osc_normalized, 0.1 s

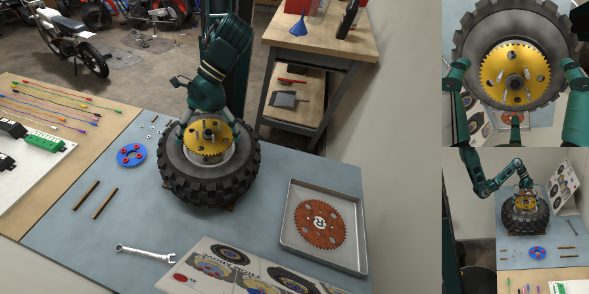R 423 56 211, 1 0 -100, -71 70 -1, 148, tips 0 -90 150, 77 44 150, -77 45 150. Base. Camera 811 174 615, -63 -13 -77, -22 98 1

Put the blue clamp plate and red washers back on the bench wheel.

[-0.005, 0.004, 0.082, 0.000, 0.000, 0.000, -1.00, 0.000, 0.000, 0.000, 0.000, 0.000, 0.000, 0.000, 0.000, 0.000, 0.000, 0.000, 0.000]
